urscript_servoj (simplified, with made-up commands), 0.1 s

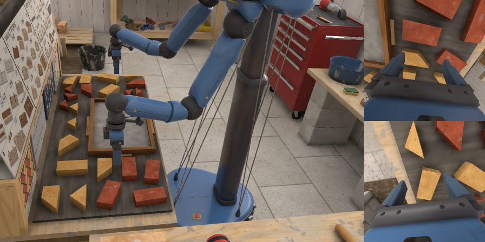R joints 33 24 78 0 -103 -34, 503 -486 94, 0 0 -100, -2 100 0, 94. L joints 17 20 91 0 -111 -16, 528 350 128, 0 0 -100, -2 100 0, 94. Torso joints 716. Base. Camera 558 1403 971, -21 -81 -54, -98 19 10
right: servoj([0.5692, 0.4256, 1.3637, 0.0001, -1.7893, -0.5887])
right: rq_move(0)
left: servoj([0.2936, 0.3461, 1.5929, 0.0006, -1.9389, -0.2734])
left: rq_move(0)
set_torso([0.716])
set_base([0.000, 0.000, 0.0000])

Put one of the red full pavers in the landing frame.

right: servoj([0.6045, 0.3725, 1.4270, 0.0000, -1.8008, -0.6502])
right: rq_move(109)
left: servoj([0.4005, 0.2833, 1.5969, -0.0003, -1.8810, -0.3545])
left: rq_move(68)
